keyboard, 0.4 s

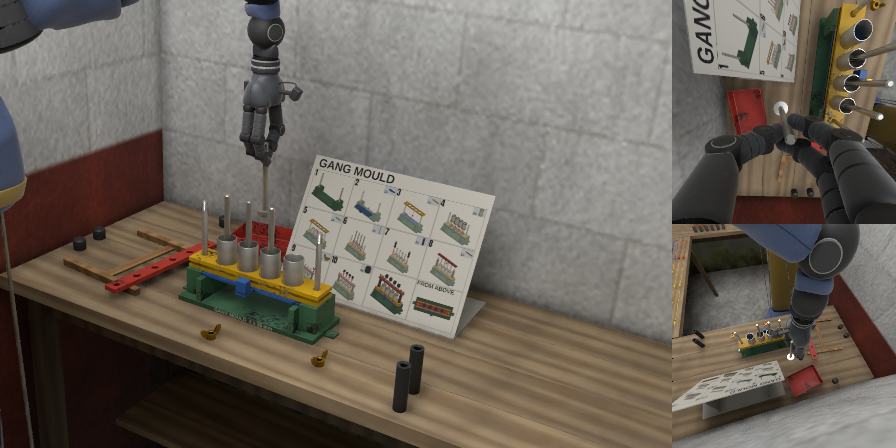R -121 579 1744, 1 100 -3, -49 -2 -87, 0, tips 0 -10 175, 15 13 179, -15 0 173. Base. Camera 860, 2 39 92, 100 -6 0

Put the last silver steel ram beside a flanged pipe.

> d46 r21 s92 k2
